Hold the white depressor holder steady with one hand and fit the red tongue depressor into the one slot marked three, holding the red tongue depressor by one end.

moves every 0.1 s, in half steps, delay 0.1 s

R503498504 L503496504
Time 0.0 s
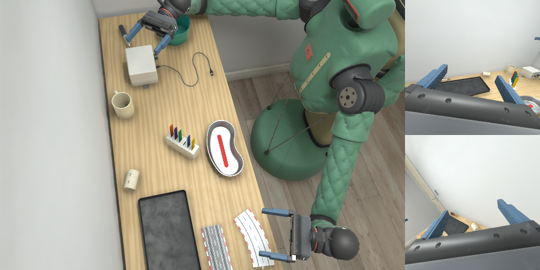C564 R456711431446507416418516555110e506790568 L547735288402507517517513598110e635846313

L502496502e517498494
Le546492485
R502496502 Le565486477
Le571482476
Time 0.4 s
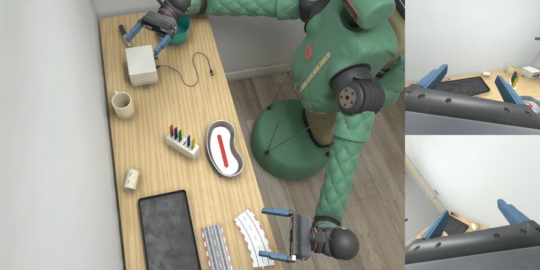C564 R457711431446507416418516555110e506790569 L547735288402507517517513598110e644844310

Le567480476
Le567476476
Le565474479
Le563472479
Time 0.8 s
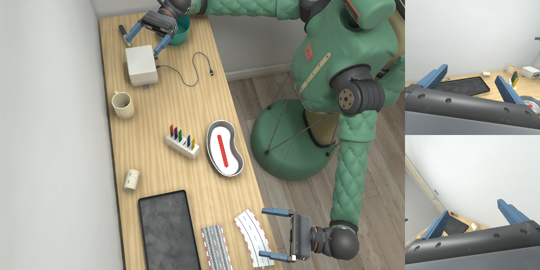C564 R456711431446507416418516555110e506790569 L547735288402507517517513598110e654840306

Le561470479
L501496504e561466479
R501496504 Le558464482
Le556464483
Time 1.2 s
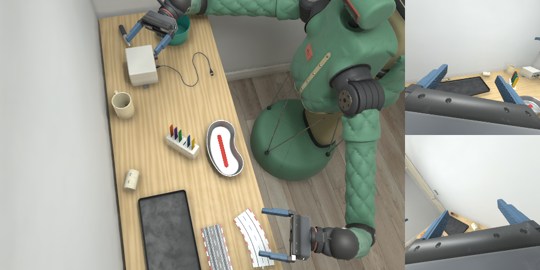C564 R456711431446507416418516555110e506790569 L547735288402507517517513598110e671832301

Le554464483
Le552462485
Le548460486
Le534470489
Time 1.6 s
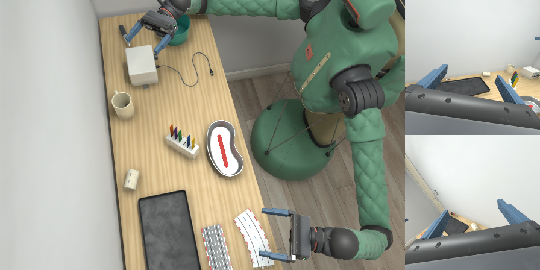C564 R456711431446507416418516555110e506790569 L547735288402507517517513598110e680826298

hold
hold
hold
hold
hold
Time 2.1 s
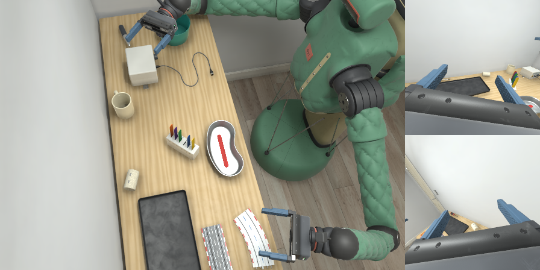C564 R456711431446507416418516555110e506790569 L547735288402507517517513598110e684823297

R510486500501498496500 L500498518495508495500
R520474496504494489500 L495502536492518489500
R529460494507490484500 L492504553489526486500
R533452491508488480500 L491508565488534482500
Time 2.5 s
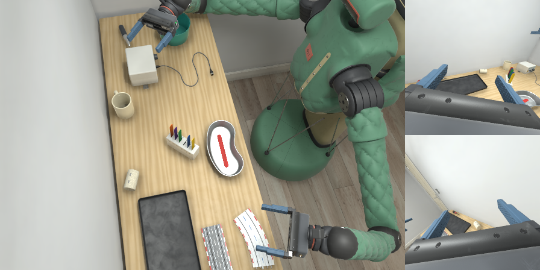C564 R459708430449512415417519553110e506788568 L546735292404513525526516595110e684820296

R539444490512486477500 L488510574485540476500
R544438487513484473500 L486510582480544473500
R547434489513482471500 L487512586480546473500
R547436491511482471460 L489518588482546473460e488390460
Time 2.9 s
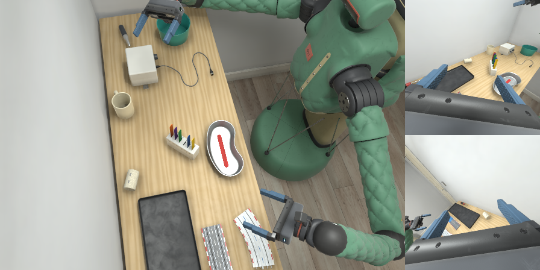C564 R468695427463529412416532545110e501770561 L542739310421535551559519579110e680802287

R549434490511482473460 L490530592482548473460e486376462
R547438491513484473460 L488542594483546475460e485366466
R547440489513484473460 L487556597483542477468
R547446489513484473460 L486568593485536478500
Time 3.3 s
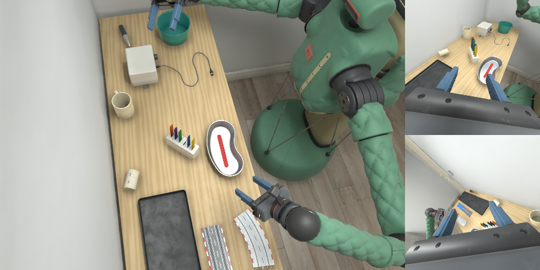C564 R477683424481542411419545538070e499756553 L539748329449555567584514553050e677777280

R547454491511484473460 L487576586488530482500
R545460493511484473468 L487580578489524486500
R547474491511484473500 L487588578492522489500
R545490491511484473500 L488586574492518489500e449340510
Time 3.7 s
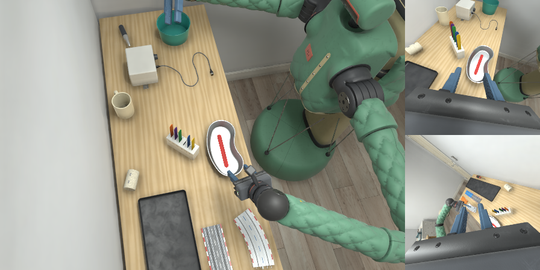C564 R486675422499551414424556534026e498748546 L536763344468564570593508536050e676754279

R543512491511484475500 L487582568492516491500
R537528492510486478500 L488574562494516491500
R531536494509490482500 L492558551494512493500
R526528497505492487500 L494544540495510495500
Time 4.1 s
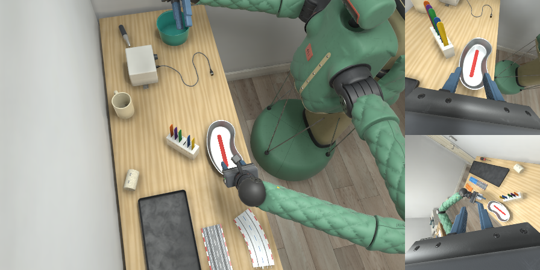C564 R494680419518556419432567531026e497748540 L533782359482570570597501523050e662723282

R520518500504494491500 L497528527
R515510501503496493500 L500518518498504498500
R508504500 L502506510
L501500506
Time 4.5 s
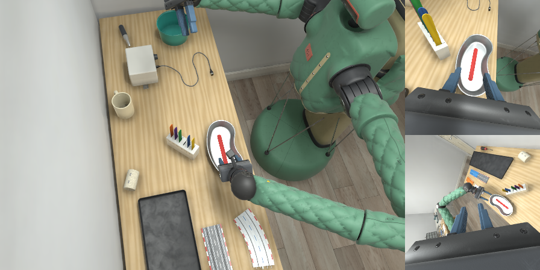C564 R497683419523557421435569530026e497750539 L532786362486571569598500520050e657719283

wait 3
R503498504
hold
R506496507 L504494501
L505492503
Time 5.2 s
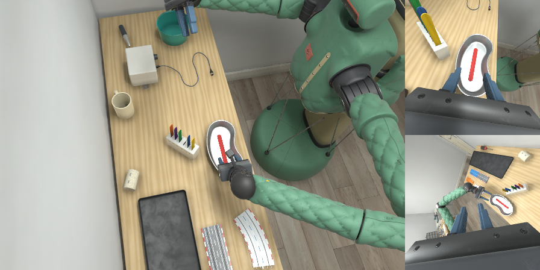C564 R497684419523557421435569530026e497750539 L532786363486571569598500520050e656719283

L505494503
hold
hold
L502512508500500500479
L503530516
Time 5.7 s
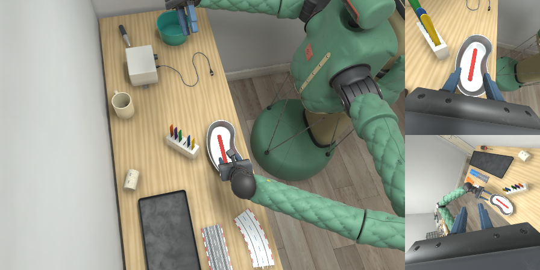C564 R497684419523557421435569530026e497750539 L532786363486571569598500520050e656719283

L504548522
L505558525
L505560525
L507558523500500500500
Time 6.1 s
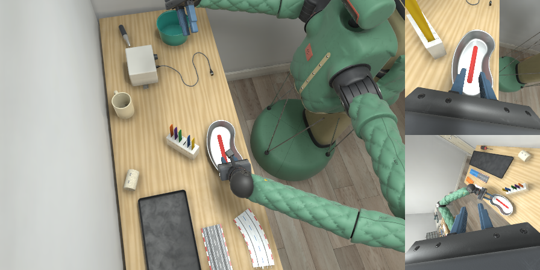C564 R497684419523557421435569530026e497750539 L533798367486571569598500520029e651719283

L505546515
L504536509
L503524505
L503514504
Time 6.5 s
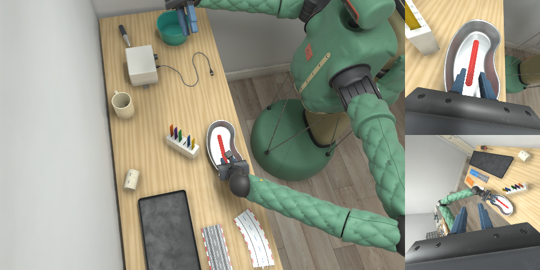C564 R497684419523557421435569530026e497750539 L533808370486571569598500520029e647721283

hold
hold
hold
L500500502
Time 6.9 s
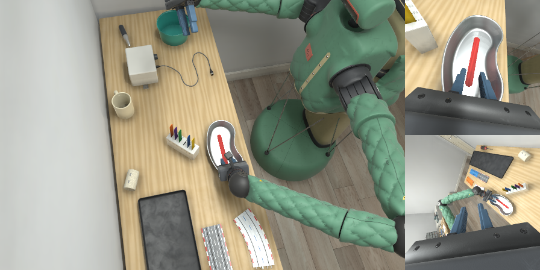C564 R497684419523557421435569530026e497750539 L533809370486571569598500520029e647721283

L498504502
L496506501
L498504500
L500504500
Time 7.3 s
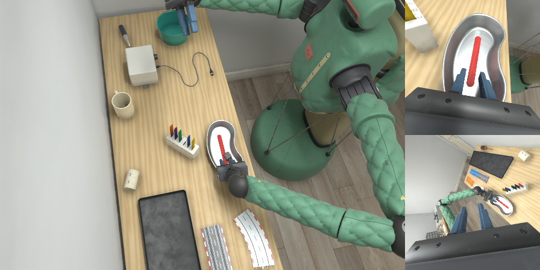C564 R497684419523557421435569530026e497750539 L532811370486571569598500519029e645721283

L502504502
L502496502
hold
hold
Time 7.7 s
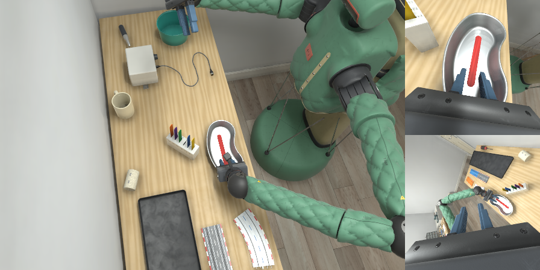C564 R498684419523557421435569530026e497750539 L532811370486571569598500520029e645721283

hold
hold
hold
L502496502500500500470
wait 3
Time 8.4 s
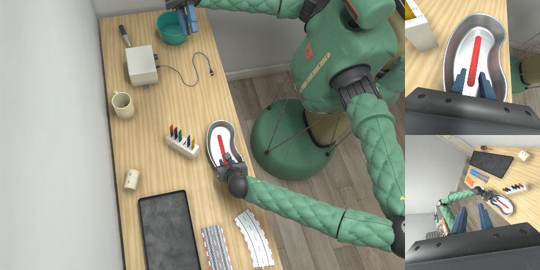C564 R497684419523557421435569530026e497750539 L532811370486571569598500520017e645721283

hold
hold
R502500500 L503476504500498502500
R504502497 L503450504503496505500
R507504494 L499424504506494509500
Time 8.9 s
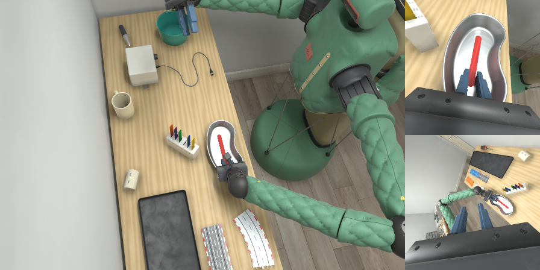C564 R497684418523557421435569530026e497751539 L532808370485570569598501521017e649721282

R507504493 L495410505511492512500
R506506489 L489392508514488518500
R506508489 L484382511517486521500
R506508489 L480378514519484523500
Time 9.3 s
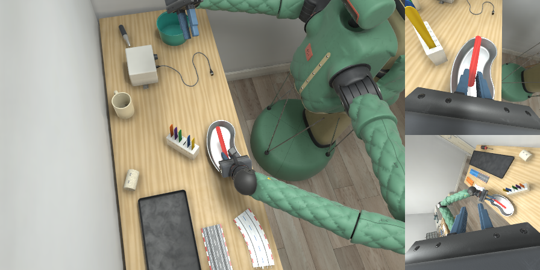C564 R498685417523557421435569530026e497751538 L531791371475564573596508527017e657725281

R506508489 L476378515521482524500
R506508489 L475378515521482524500
R506508489 L476378515522482526500
R506508489 L477374517522482526500
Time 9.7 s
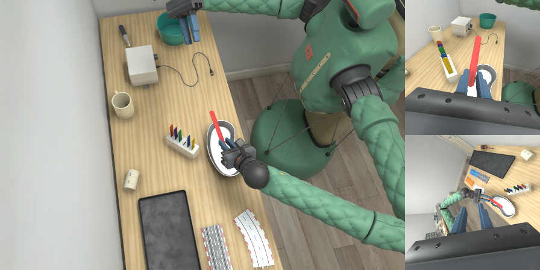C564 R499688413523557421435569531026e497753536 L525763374454546576589520541017e666732280

R508508488 L476376515522482526500
R507508486 L474372513522480526500
R506508489 L476378513522480526500
R504506491 L480388512519482525500
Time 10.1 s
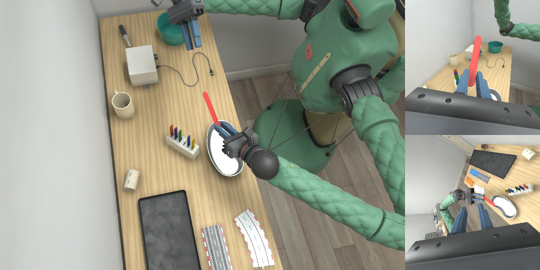C564 R500690410523557421435569530026e497753535 L520741376439527575579527554017e667731280

R505504493 L486404511517486521500
R505504493 L489424508513490516500
R503502495 L493444506509492513500
R504500497 L495460505506494509500
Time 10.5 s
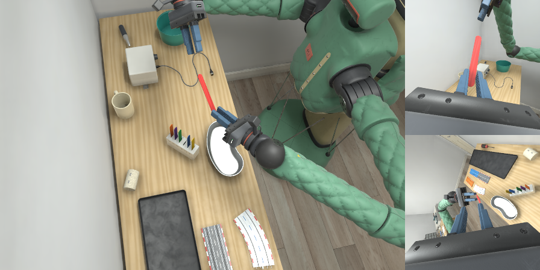C564 R501692408523557421435569530026e497754534 L516720378429508570568531566017e666728281

L499472506505496505500
hold
L503494504
hold
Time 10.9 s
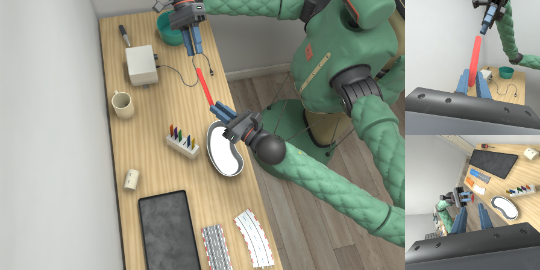C564 R501692407523557421435569530026e497754533 L515716378427503568565531569017e665728281

hold
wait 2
L505496505
hold
hold
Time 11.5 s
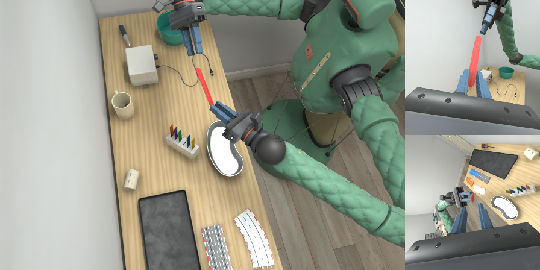C564 R501692407523557421435569530026e497754533 L515716378427503568565531569017e665728281

hold
R507508493
R512518479
R517526464500502500500
R518528458
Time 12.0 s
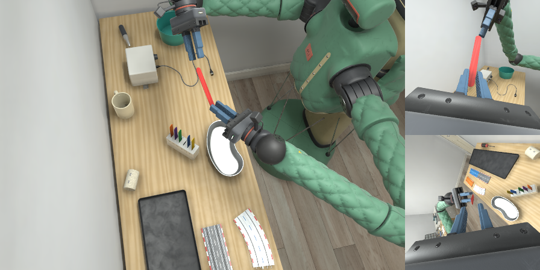C564 R503696403523557421435569531026e497756531 L515716378427503568565531569017e665728281

R515524464
R511518475 L505496503
R506508489
R503504495
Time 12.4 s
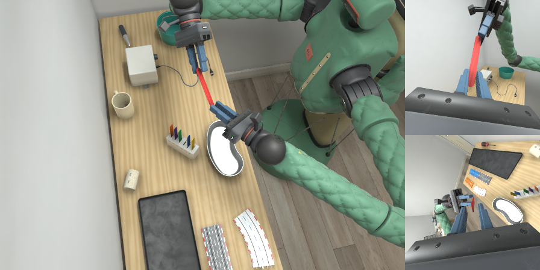C564 R505700396523557421435569531026e497758528 L515716378427503568565531569017e665728281

hold
hold
R502496502500500500474
hold
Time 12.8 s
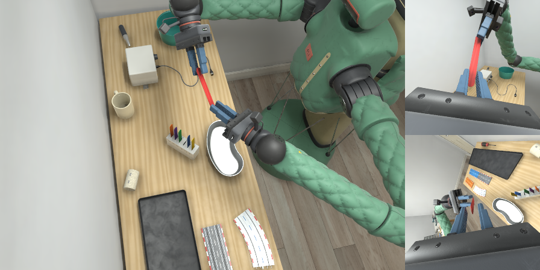C564 R505701396523557421435569531026e497758528 L515716378427503568565531569017e665728281

hold
R503498504
hold
hold
L503496504500500500517
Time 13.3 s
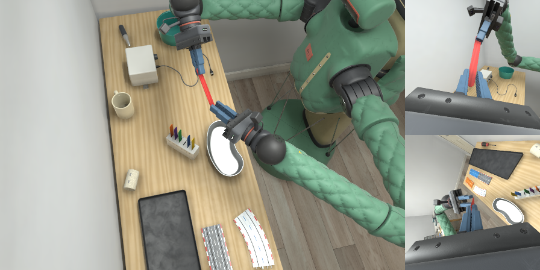C564 R505701396522557421435569531001e497758528 L515716378427503568565532569017e665728281

hold
hold
hold
R500488508 L513496493
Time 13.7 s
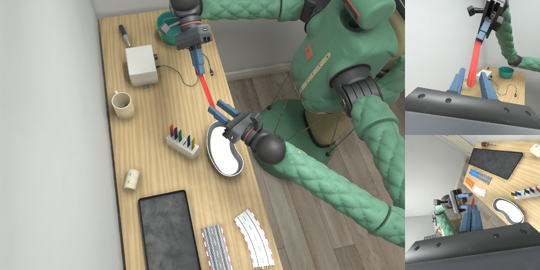C564 R505701396522557421435569531001e497758528 L515716378427503568565531569034e665728281

R495472515504500501500 L529496480
R490460520509498504500e502464487 L533520473497496495500e533542493
R484452524514498509500 L523558473494492483500e525536495
R480474514521498514500 L506594480494490473500
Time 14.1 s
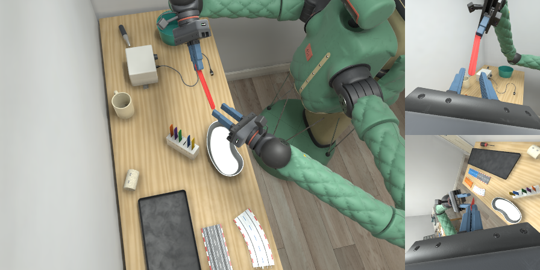C564 R503696398522560423434567533001e497753527 L519718375426505567565531569034e670733280

R479512498531498520500 L494616489493486465500
R482552479537498523500 L489622494491486463536
R484570471540498525500 L487626495491484463500
R487580468539500523500 L487626495491486463500
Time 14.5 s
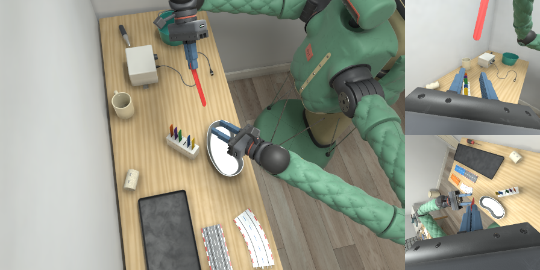C564 R498700396513579440424547546001e498739523 L517744371424528559564518574034e671719284

R489584466540500525500 L485624497491486463500
R487584466537500523500e511464461 L484622499491486467500
R485586468537498523500e513452465 L482624504492488469500
R485582476530498518500e510472467 L483612507495490475500
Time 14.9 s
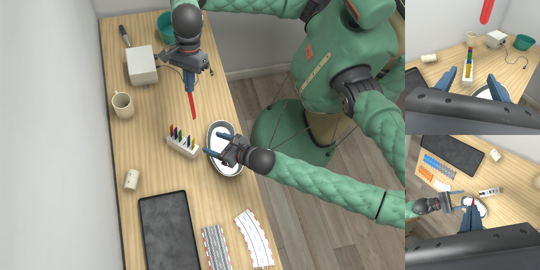C564 R496717389501592462419523554001e500733517 L514768370428547550560507580070e661698291

R488574480523500514500e507490472 L482598512496492480500
R491560487515500511500e506480480 L482576512495494487500
R494544493510500508500e506478491 L484556511496496493500
R497530496507500505500e504494489 L492536510497498495500
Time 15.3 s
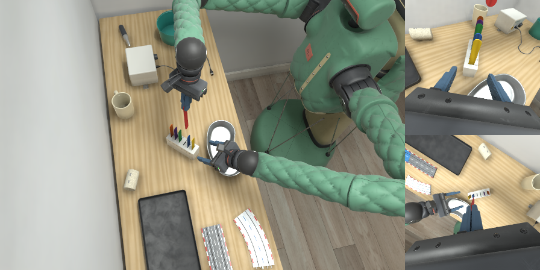C564 R492734384490597480417503555001e502725513 L509791372433560544556501583070e636683301

R499518496 L497524507499498496500
R502510498502500502500 L499514504
R500502502 L499504504
hold
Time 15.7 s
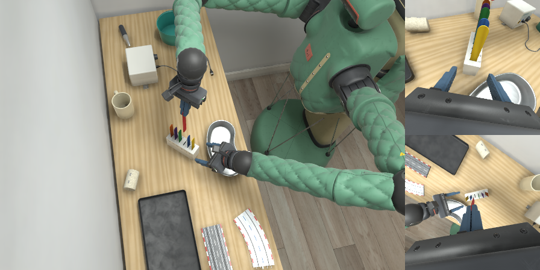C564 R492739383488598483417500556001e502725512 L508796373434561543555500584070e632683302

hold
hold
hold
hold
L500496500
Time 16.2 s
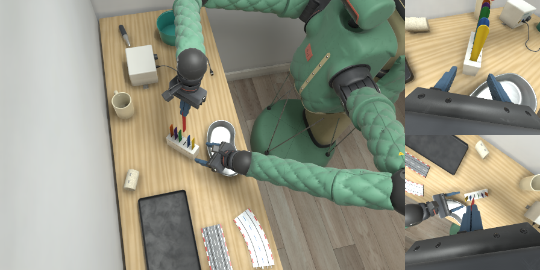C564 R492739383488598483417500556001e502725512 L508796373434561543555500584070e632683302

R502496502
hold
R502496502
hold
R502500502 L501498504
R499514504 L491506508
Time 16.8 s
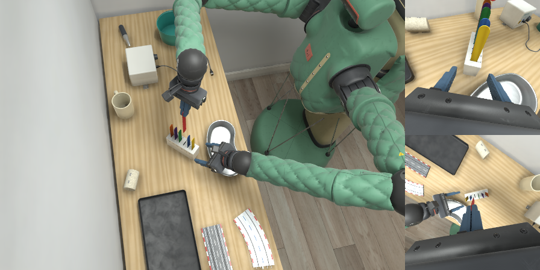C564 R492739383488598483417500556001e502725512 L508796373434561543555500584070e631683302

R497530505 L480514514
R495550505 L470522522500502500500
R496562503 L464530526
R500566502 L468528525
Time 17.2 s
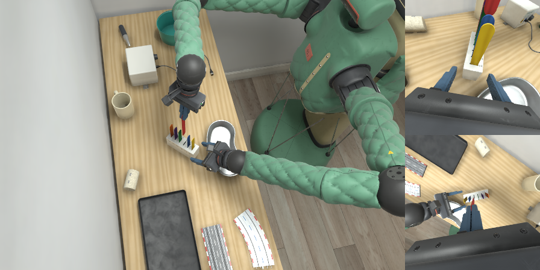C564 R491747383488598483417500556001e501728513 L503800376434561544556500583070e625684304

R503560504 L475520519498500500488
R503550504 L485512515
R503538504 L492506512500500500460
R502522502 L497502507500500500460
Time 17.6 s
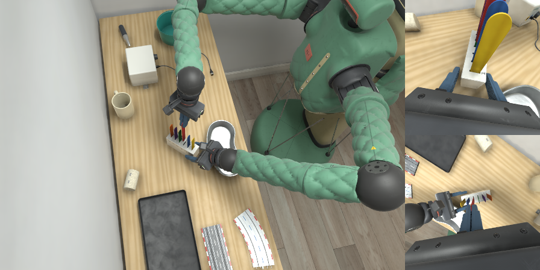C564 R491761383488598483417500556001e499737515 L497805379435562544556500583044e613685307

R502512502 L500498502500500500490
R502506502 L500498502500500500490
L500498502500500500490
hold
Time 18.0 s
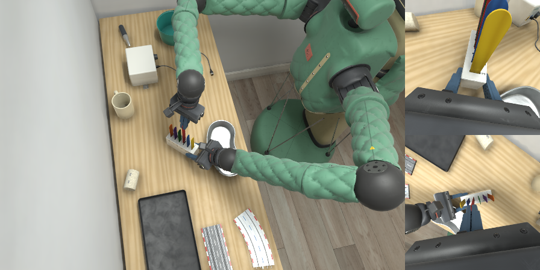C564 R491763383488598483417500556001e499738516 L497805379435562544556500583044e613685307

R500496502
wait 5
R503498504
R503500505
R503502505
R503506504
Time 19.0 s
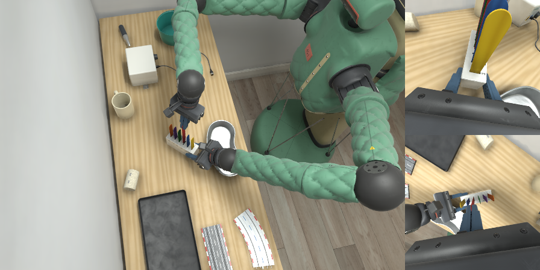C564 R491763384488598483417500556001e499738516 L497805379435562544556500583044e613685307

R502508502
R502508502
R502508502
R502510502
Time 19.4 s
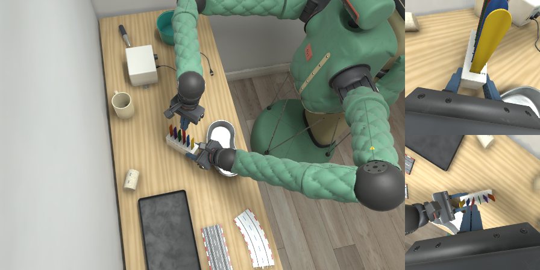C564 R491766384488598483417500556001e499740516 L497805379435562544556500583044e613685307

R503510504
R501508504
R500508502
R502508502
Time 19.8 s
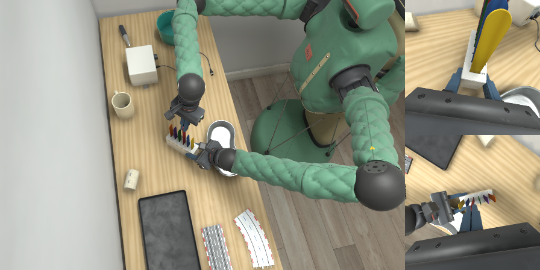C564 R491768384488598483417500556001e499741516 L497805379435562544556500583044e613685307

R502508502
R502510502
R500510502
R500508502
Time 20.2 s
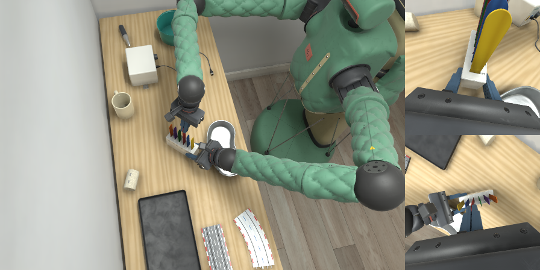C564 R491771384488598483417500556001e499742516 L497805379435562544556500583044e613685307

R502508502
R503508504
R503508504
R500508502
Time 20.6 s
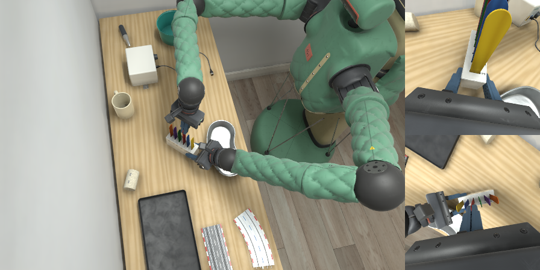C564 R491773384488598483417500556001e498744517 L497805379435562544556500583044e613685307

R502508502
R502508502
R502508502
R502510502
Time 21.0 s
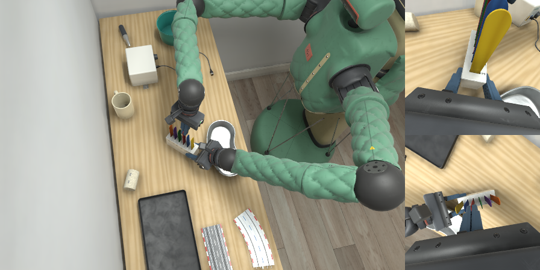C564 R491776383488598483417500556001e498745517 L497805379435562544556500583044e613685307

R503510504
R501510504500500498500
R500508502
R502508502
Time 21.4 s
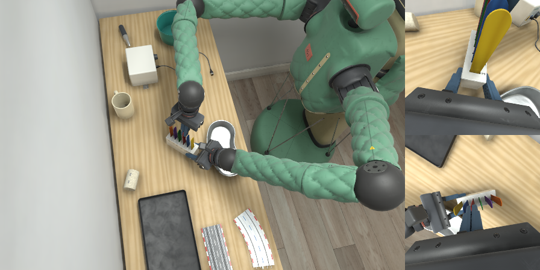C564 R491778384489598483417500556001e498746517 L497805379435562544556500583044e613685307

R502510502
R502510502
R502508502
R502496502
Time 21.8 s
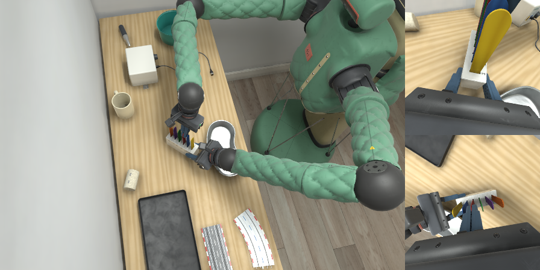C564 R491780384488598483417500556001e498747517 L497805379435562544556500583044e613685307

hold
hold
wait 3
R502498502498500500510
R502498502498500500509
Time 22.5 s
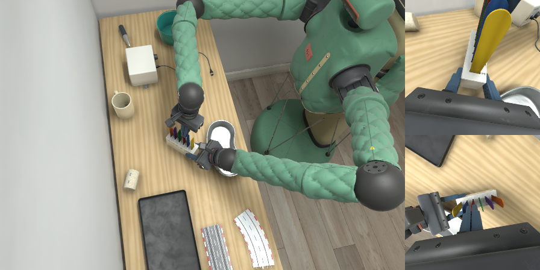C564 R491780384489598483417500556001e498747517 L497805379435562544556500583044e613685307

hold
hold
R501492504 L502496502500500500531
R501480504
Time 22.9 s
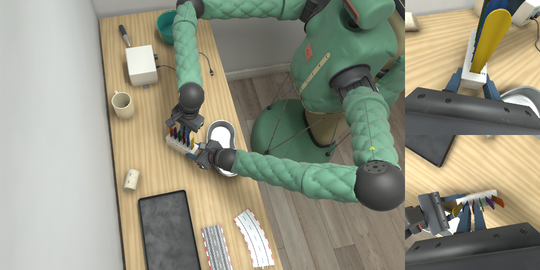C564 R491780383488598482417500556009e498748518 L497805379435562544556500583044e613685307

R501464504
R502450502
R502440502 L504494501
R502430502 L513486495
